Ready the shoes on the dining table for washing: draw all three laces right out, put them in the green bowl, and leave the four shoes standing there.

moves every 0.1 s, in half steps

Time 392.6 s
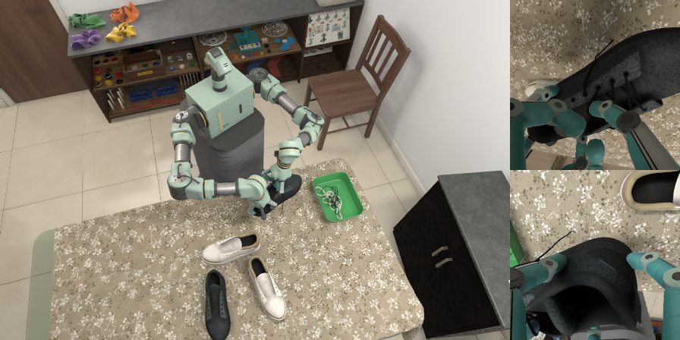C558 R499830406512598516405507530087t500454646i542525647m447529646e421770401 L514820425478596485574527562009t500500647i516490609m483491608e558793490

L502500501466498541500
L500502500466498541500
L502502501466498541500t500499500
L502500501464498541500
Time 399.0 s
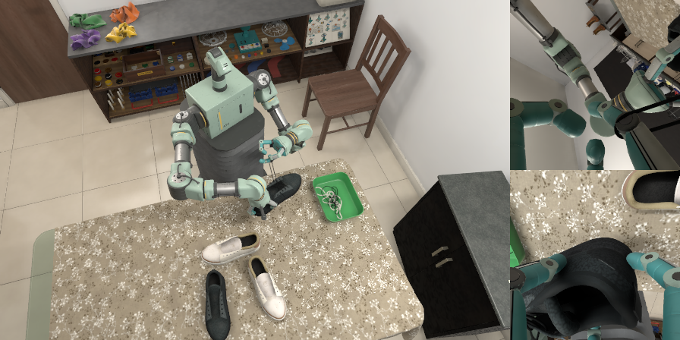C558 R499829406512598517405507529087t500454646i542525647m447529646e421770401 L500787437424502435517597483010t500499647i516490609m483491608e541848505

L489476520
L490478518499500496500
L490478518
L492478518t500500499
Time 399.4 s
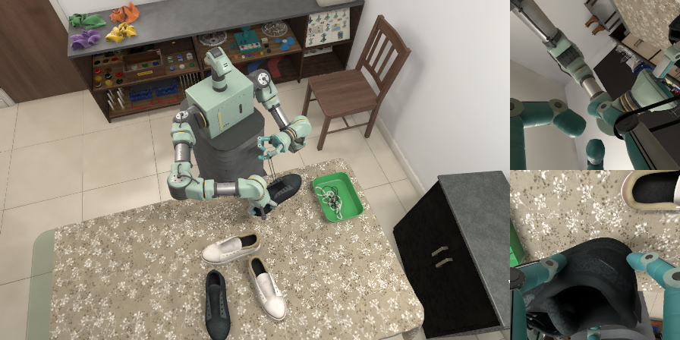C558 R499829406512598517405507529087t500454646i542525647m447529646e421770401 L499784439424503435519597483010t500499646i516490609m483491608e544846505

L491478520499500497500t500501500e509486492
L495480522501498496500e514482494
L510486528510496489500t500501501e544466508
L528494538519494481500
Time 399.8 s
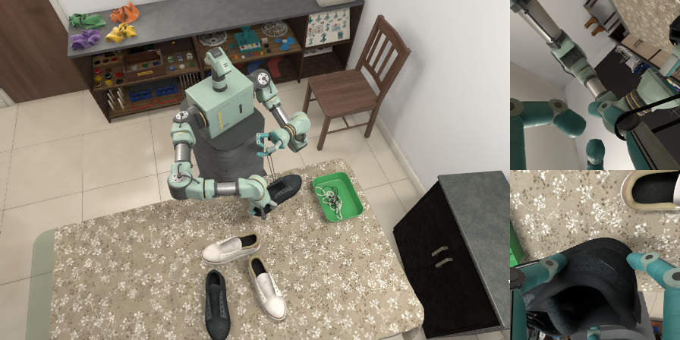C558 R499830406512598516405507530087t500454646i542525647m447529646e421770401 L497781442424504435521596483010t500499646i516490609m483491608e546843504

L543502548529492474500
L554506553535490469500
L559508557538488466500
L561508558538488466500e607384564
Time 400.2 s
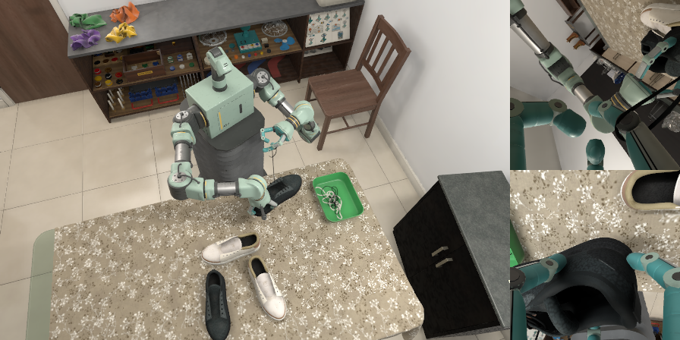C558 R499830406512598516405507530087t500454646i542525647m447529646e421770401 L504782448429523434533594497009t500500647i516490609m483491608e563830512

L559510557540488467500e593384564
L559510557540488467500e582386566
L566514561540490467500e571390573
L574518570538490466500e565402586
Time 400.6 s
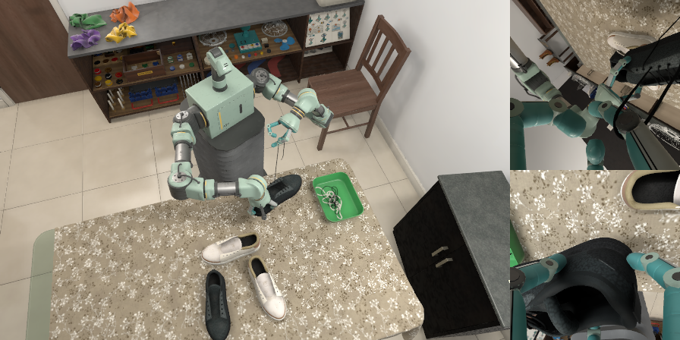C558 R499830406512598516405507530087t500454646i542525647m447529646e421770401 L513785456439548437549585518009t500500647i516490609m483491608e577812522

L585524582536492467500e555418598
L594530591535494469500
L601534598535494469500
L603538603535494469500
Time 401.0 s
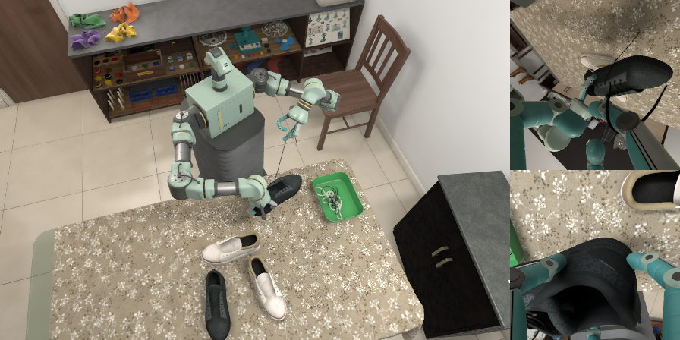C558 R499830406512598516405507530087t500454646i542525647m447529646e421770401 L528790470453570447561569537009t500500647i516490609m483491608e585800538

L603538603535494469500e523452617
L601538602535494469500
L601538602535496469500
L598538595535496471500
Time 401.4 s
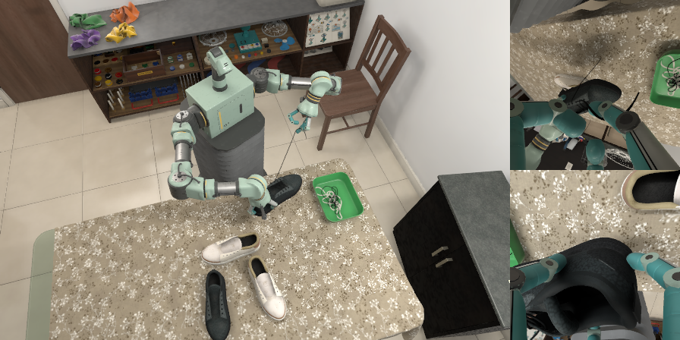C558 R499829407512598516405507530087t500454646i542525647m447529646e421770401 L544797485467585459570551550009t500500647i516490609m483491608e588793556

L580536570531496474500
Re504506499 L555532532528496480500e499466523
L512526475521498488500e501478458
L477520423
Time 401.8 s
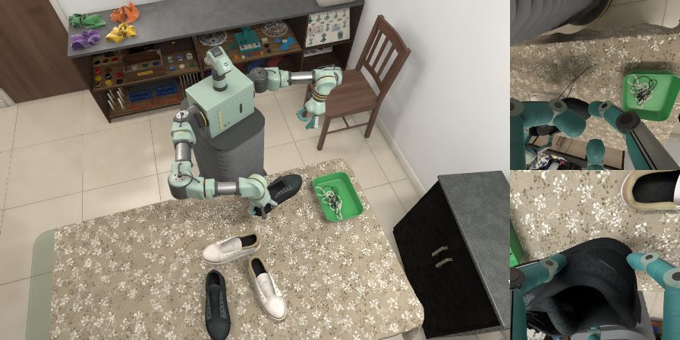C558 R499829407512598516405507530087t500454646i542525647m447529646e422770401 L555803493477593472573535558009t500500647i516490609m483491608e588788563

L448514387506500500500
L434510372503500503500
L429508368503500505500
L429508368503500505500e467508349
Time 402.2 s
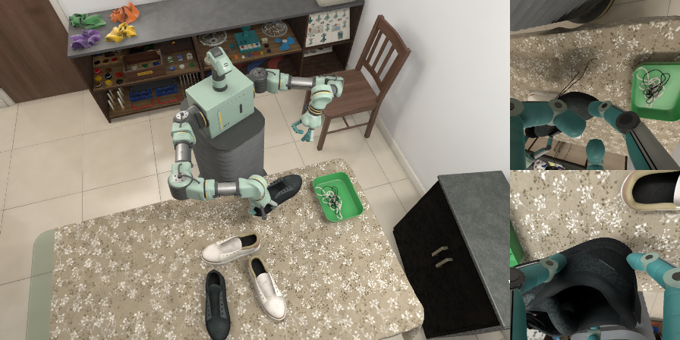C558 R499830406512598516405507530087t500454646i542525647m447529646e422770400 L547805476476594476573534559009t500500647i516490609m483491608e587787543

L429508368e458512350
L430508366501500504500
L430508366501500504500
L430508366500500506500
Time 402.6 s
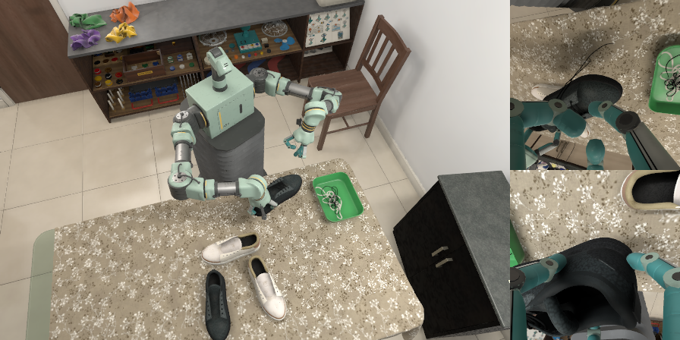C558 R499830406512598516405507530087t500454646i542525647m447529646e421770401 L538806458474594477573534559009t500500647i516490609m483491608e580788522

L431508368500500506500e426516371
L436508374
L444506394501498504500
L455506418
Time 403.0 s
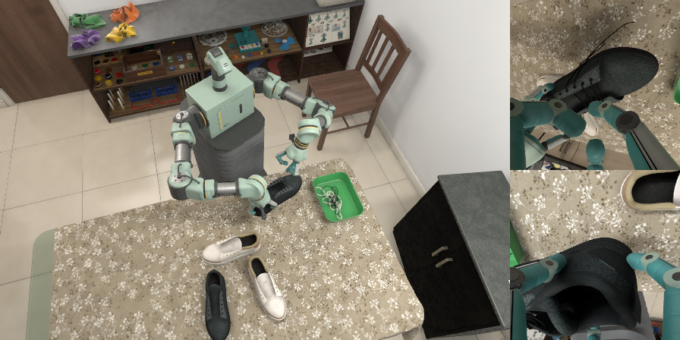C558 R499829406512598516405507530087t500454646i542525647m447529646e421770400 L528808438471593478572536560009t500500647i516490609m483491608e570789503

L472502449
hold
hold
hold
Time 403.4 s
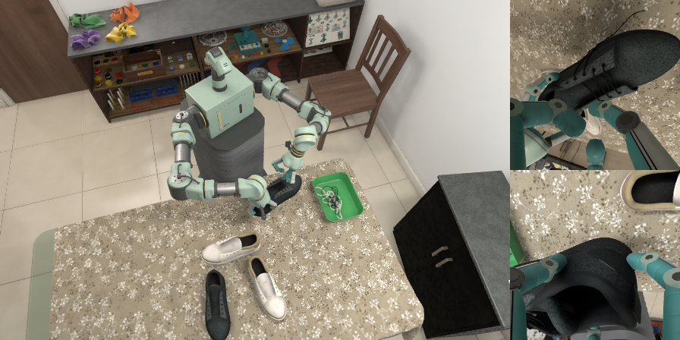C558 R499830406512598516405507530087t500454646i542525647m447529646e421770400 L524809429471593479571536561009t500500647i516490609m483491608e565789498

hold
L499498504
hold
hold
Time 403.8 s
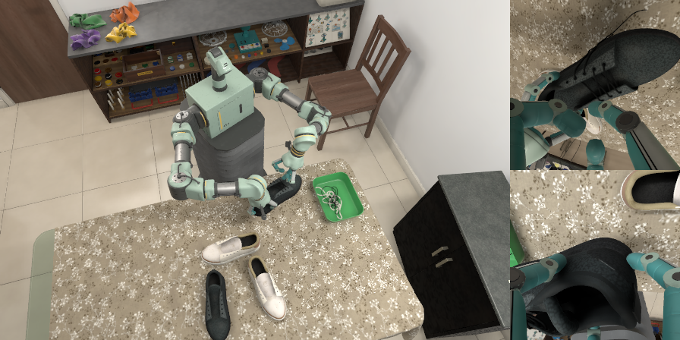C558 R499830406512598516405507530087t500454646i542525647m447529646e421770400 L524809429471593478571536560009t500500647i516490609m483491608e565789498

hold
hold
hold
hold
L492510498509502490500
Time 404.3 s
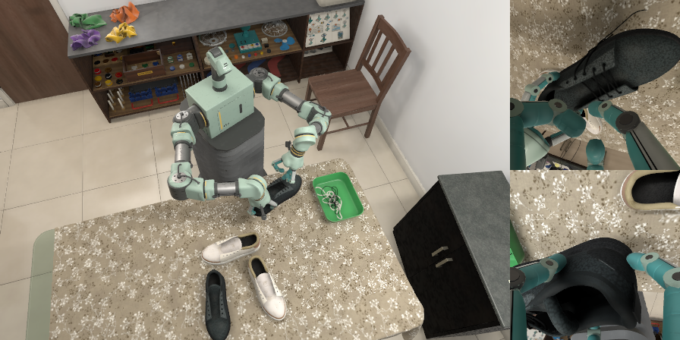C558 R499830406512598516405507530087t500454646i542525647m447529646e421770400 L524809429471593478571536560009t500500647i516490609m483491608e565789498

Rt499524494i475486494m537477492 L486524491519502479500
L477536486527502469500
L476540484531502464500
Rt499524494m538476491 L475542486531502462500
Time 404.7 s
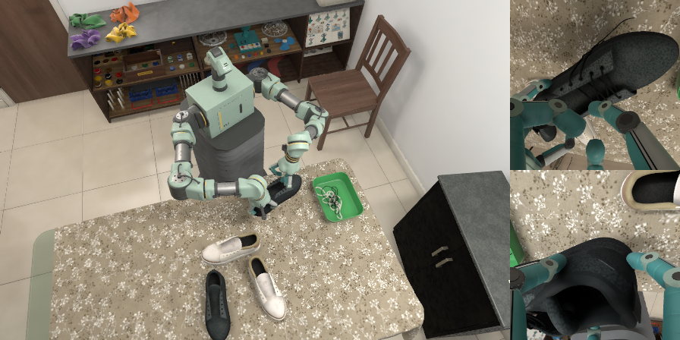C558 R499830406512598516405507530087t500454646i542525647m447529646e421770400 L522813428480597487574524562009t500500647i516490609m483491608e560783492

L477542486531502462500
L482540490522500471500e438488452
L489536496e460512468
Rt499524494i474487494m537476492 L494534500e483528486
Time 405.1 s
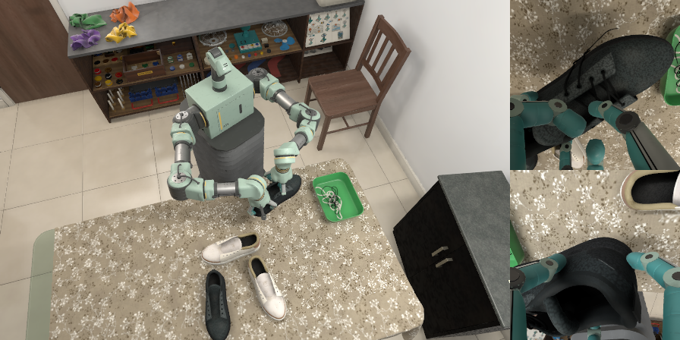C558 R499830406512598516405507530087t500454646i542524647m447529646e421770401 L519820425498600503577499564009t500500647i516490609m483491608e551779485

L495530503e492532491
L494522500497500503500
L490512497494500506500
L487502494491500510500
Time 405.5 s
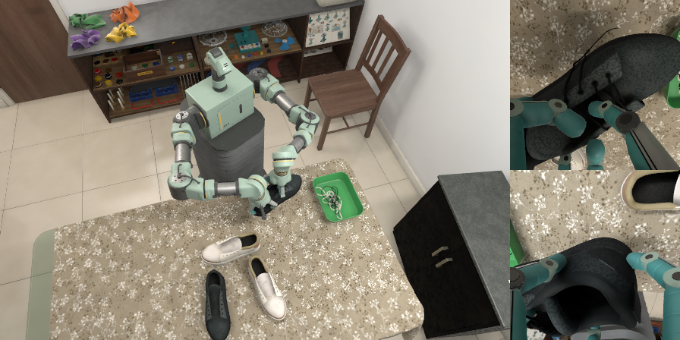C558 R499829406512598516405507530087t500454646i542524647m447529646e422770401 L518824425498600503577500564009t500500647i516490609m483491608e550783484

L486498491490500511500
L486496491490500511500
L486496491489500513500
L489496494483498520500
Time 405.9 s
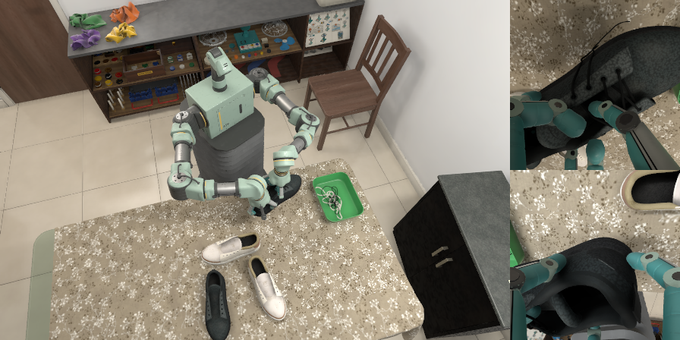C558 R499830406512598516405507530087t500454646i542524647m447529646e421770401 L516824423492600498577507564009t500500647i516490609m483491608e551787485

L492496498476498528500
L497496501469498536500
L501496504468498540500
L501496504466498541500
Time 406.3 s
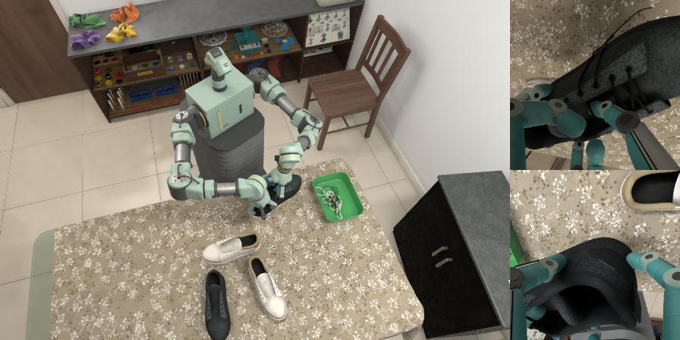C558 R499830406512598516405507530087t500454646i542524647m447529646e421770401 L515824422477596485574528562009t500500647i516490609m483491608e556796489

L501496503466498541500e523602541
L499496502466498541500
L499496502466498541500
L501496503466498541500
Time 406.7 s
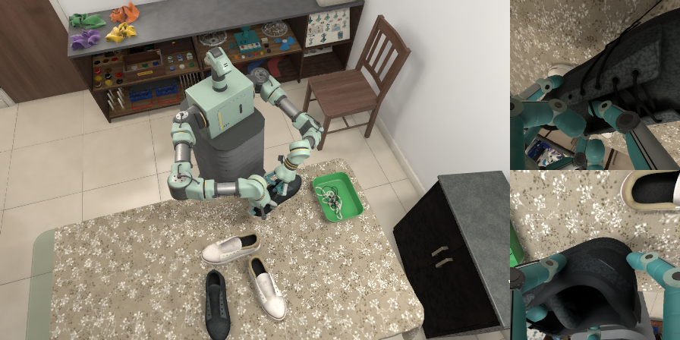C558 R499830406512598516405507530087t500454646i542524647m447529646e421770401 L514824421458585469564553555009t500500647i516490609m483491608e560811496

L501494503466498541500e487610540
L501494503463498543500
L501492503463498543500
L499492502463498543500
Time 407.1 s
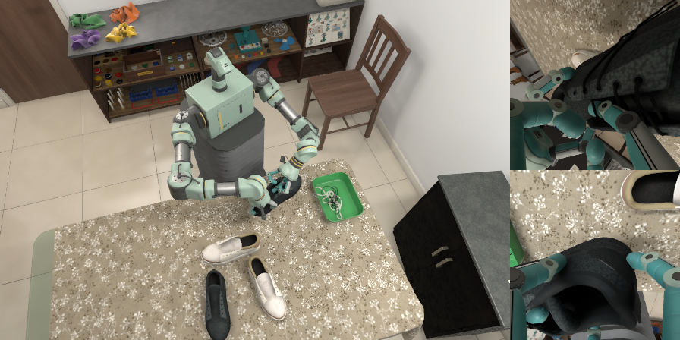C558 R499830406512598516405507530087t500454646i542524647m447529646e421770401 L513823421443569456552572546009t500500647i516490609m483491608e558827502

L499492502465498543500
L499484502465498543500
L499476502465498543500e445582522
L501468503463498543500
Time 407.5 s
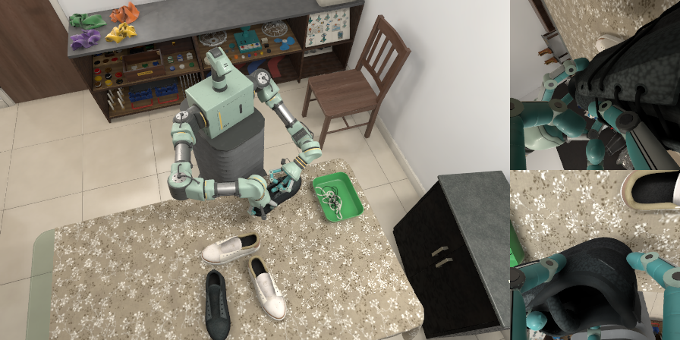C558 R499830406512598516405507530087t500454646i542524647m447529646e421770401 L513820420429543444531590530009t500500647i516490609m483491608e552841507

Rt499524494i474488494m536476492 L501466503465498543500
L503466499473496538500
L504468495483496532500
L505470491493498527500
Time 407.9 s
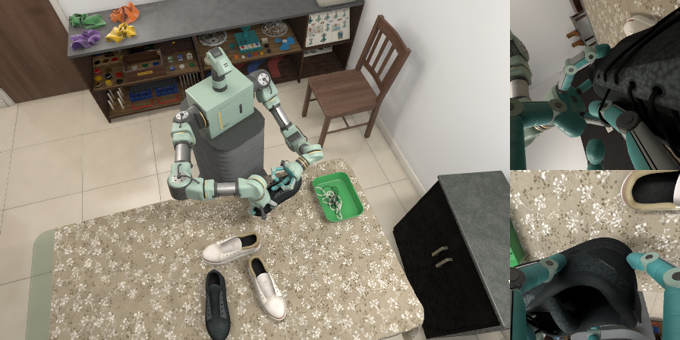C558 R499829406512598516405507529087t500454646i542525647m447529646e421770401 L513816420424521438514598516009t500500647i516490609m483491608e544849508

L506470489496498524500
L506472487499498523500
L506470489500498521500
L506470489500498521500
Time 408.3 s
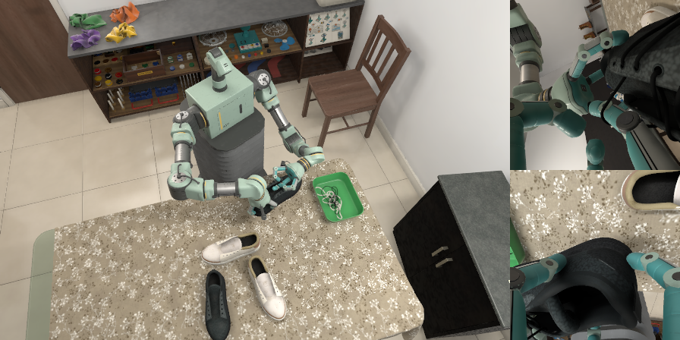C558 R499829406512598516405507530087t500454646i542525647m447529646e421770400 L514811417423509437499599514010t500501647i516490609m483491608e542849507

L506470489500498521500t500499499
L506470489499498523500
L506470489500498521500
L504478493
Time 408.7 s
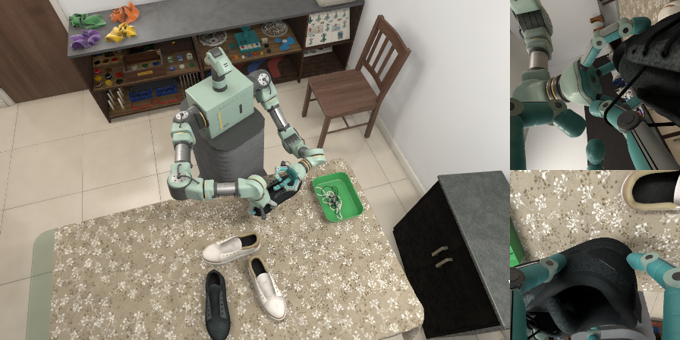C558 R499829406513598516405507530087t500454646i542525647m447529646e421770400 L515807415423500436488598514010t500501647i516490609m483491608e540849505

L503484497499500508500
Lt500498499
L499494502499500502500
hold
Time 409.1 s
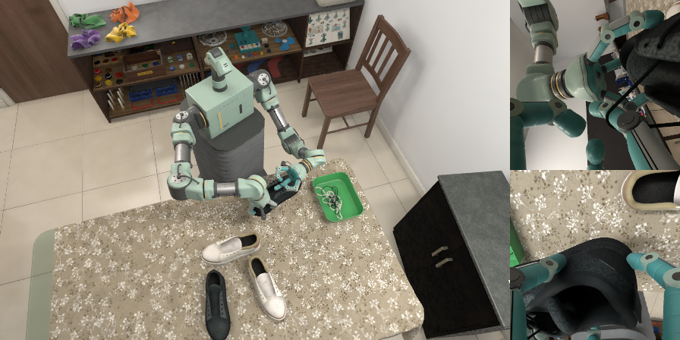C558 R499829406512598516405507530087t500454646i542525647m447529646e421770400 L515805414423497436485598514009t500500646i516490609m483491608e540849505

hold
hold
Lt500499500
hold
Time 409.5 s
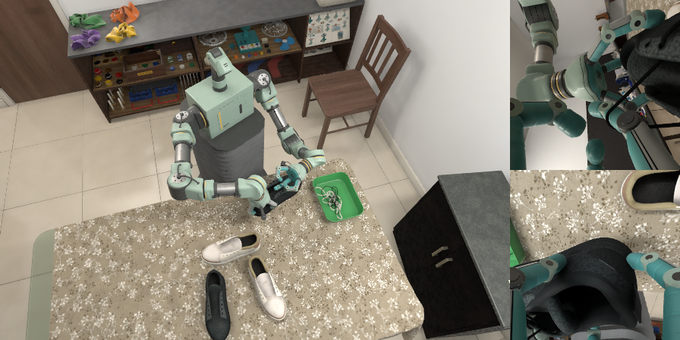C558 R499829406512598516405507530087t500454646i542525647m447529646e421770400 L515805414423497436484598514009t500500646i516490609m483491608e539849505

hold
hold
Lt500498500
hold
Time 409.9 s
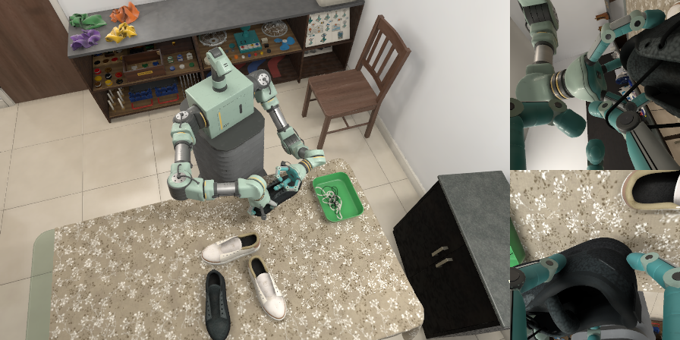C558 R499829406512598516405507530087t500454646i542525647m447529646e421770400 L515805414423497436484598514009t500500647i516490609m483491608e539849505

hold
hold
Lt500499499
hold
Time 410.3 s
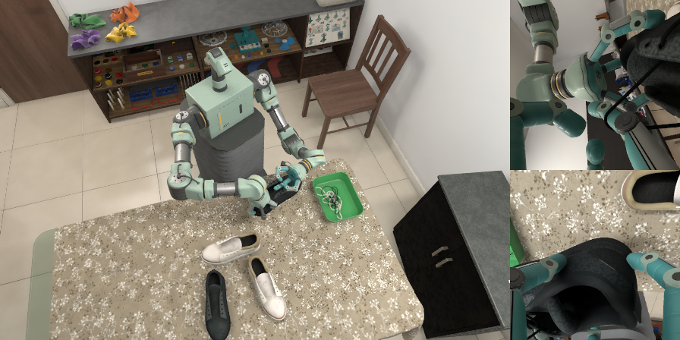C558 R499829406512598516405507530087t500454646i542525647m447529646e421770400 L515805414423497436484598514010t500499647i516490609m483491608e539849505

hold
Lt500500499
hold
hold
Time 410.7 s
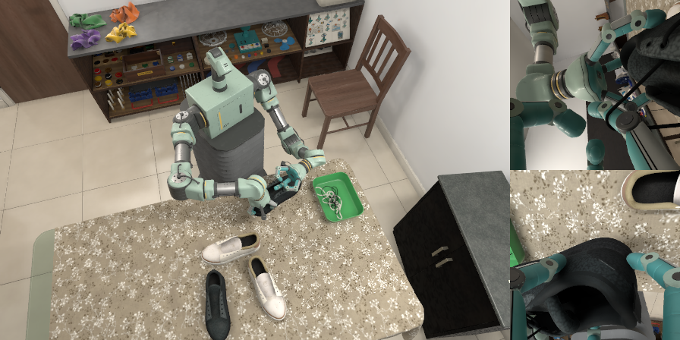C558 R499830406512598516405507530087t500454646i542525647m447529646e421770400 L515805414423497436484598514010t500499646i516490609m483491608e539849504

hold
hold
Lt500500501
hold
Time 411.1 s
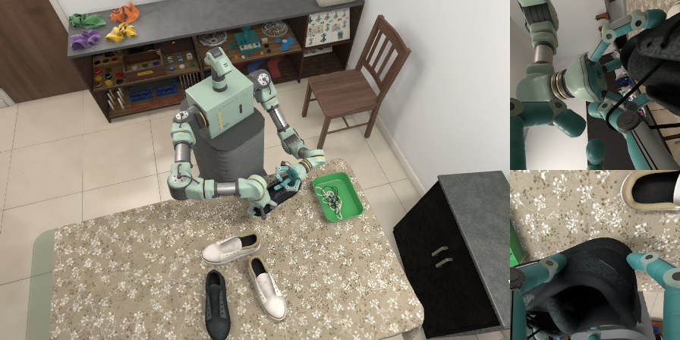C558 R499830406512598516405507530087t500454646i542525647m447529646e421770401 L515805414423497436484598514010t500499646i516490609m483491608e539849504

L504492501502500501500t500500501
L507484498e502486488
L510478495
L510476495502500501500
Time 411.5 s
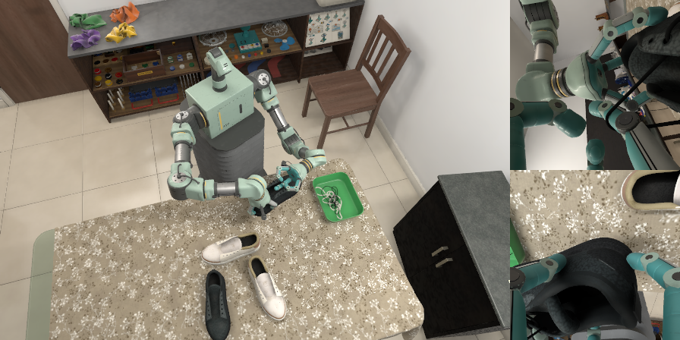C558 R499829406512598516405507530087t500454646i542525647m447529646e421770401 L516804414423497436484598515010t500501647i516490609m483491608e540848504

R499498504500500500500t499524494i475487494m536477493 L511476493t500499499
R499498504 L511476493504502501500
L513474494
L513474494
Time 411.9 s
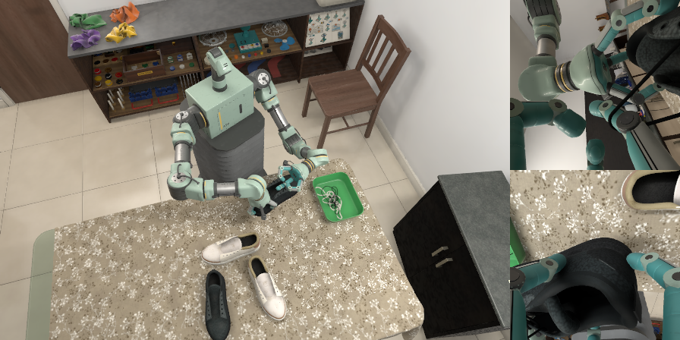C558 R499829406513598516405507530087t500454646i542525647m447529646e421770400 L518801412423498437484597516010t500501647i516490609m483491608e541845502

L513474494503500499500t500498499
L513474494503500499500
L513474494504500499500
L513474494t500497498
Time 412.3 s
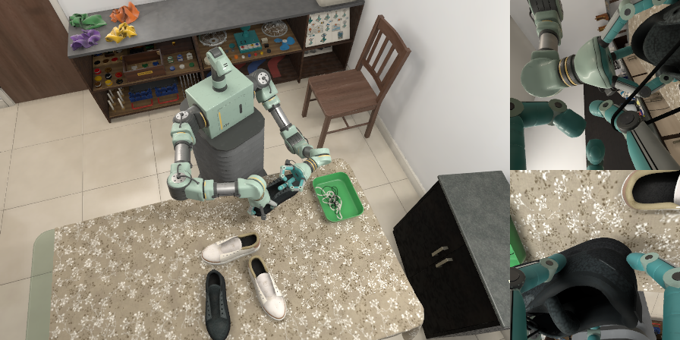C558 R499829406513598516405507530087t500454646i542525647m447529646e421770400 L519798411423498437484597517010t500501647i516490609m483491608e544841500

L513474494
L513474494502500501500
L513474494503500499500
L513474494504500499500
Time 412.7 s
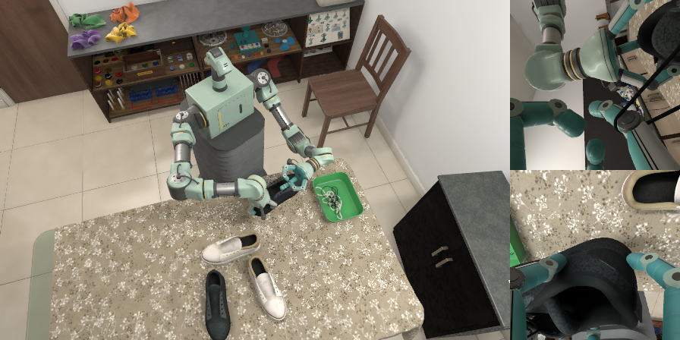C558 R499829406513598516405508530087t500454646i542525647m446529646e421770400 L521795409423499437483597519010t500501646i516490609m483491608e545838499

L513474494t500497499
L513474494
L513474494503502499500
L513476494504502499500
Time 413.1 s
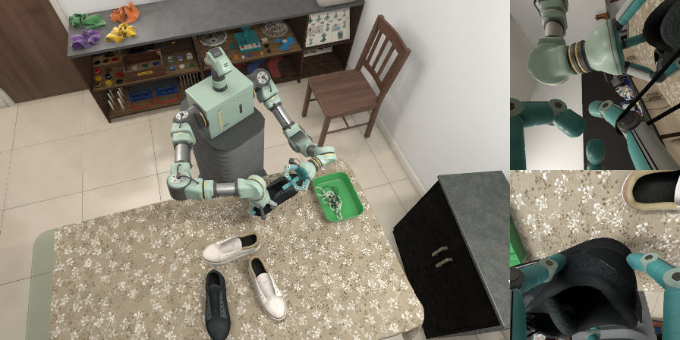C558 R499829406513598517405508530087t500454646i542525647m446529646e421770400 L523792408423500437483596521009t500500646i516490609m483491608e547834497

L512474495
L513476494
L511474493503500499500
L511474493t500497500
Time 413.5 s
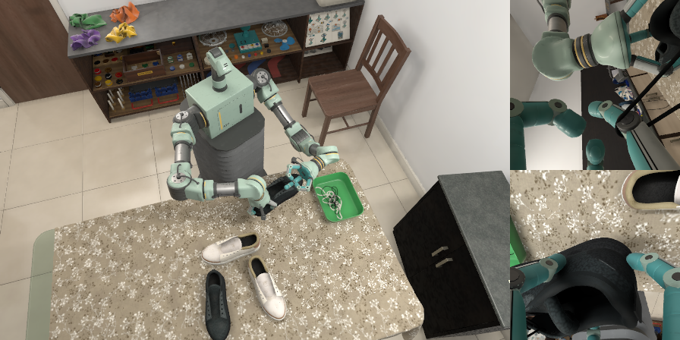C558 R499829406513598517405508530087t500454646i542525647m446529646e421770400 L525789407422501437483596522009t500500646i516490609m483491608e549830496

L511474493504500501500
L513474494
L512476495t500498499
L512476495503500499500
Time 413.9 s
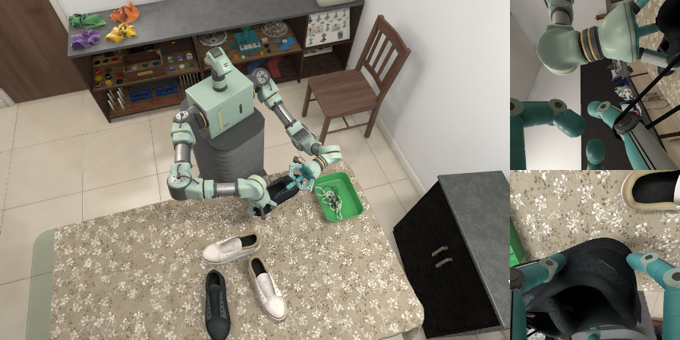C558 R499829406513598516405507530087t500454646i542525647m446529646e421770400 L527785405422501437482595524010t500499647i516490609m483491608e550826494

Rt499524494i475486493m537478492 L512476495503502499500t500499499
L513476494504502499500t500500499
L511476493
Rt499524494i475486494m538477492 L511476493504500499500
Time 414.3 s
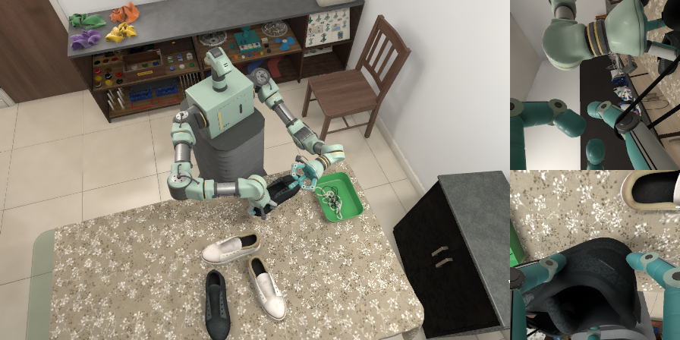C558 R499830406512598516405507530087t500454646i542524646m447529646e421770400 L529783404422502438483595525010t500499646i516490609m483491608e552821493

L511476493t500501500
L514478496505500497500t500501501
L527488507508504488500
L543500522514508477500
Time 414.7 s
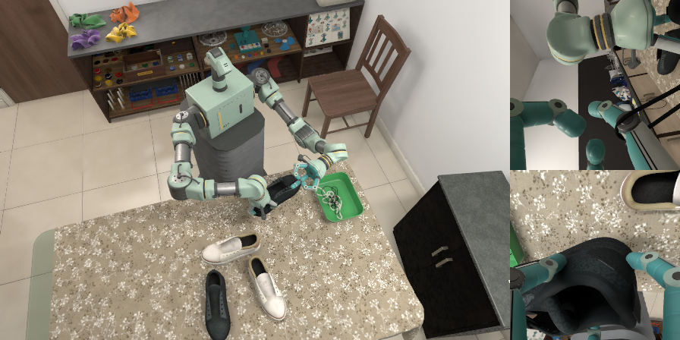C558 R499830406512598516405507530087t500454646i542524646m447529646e421770401 L531780402422505438484595528009t500500647i516490609m483491608e553816492

L557510533519510466500
L567514541524512459500
L570516544525514456500
L571516546526514454500
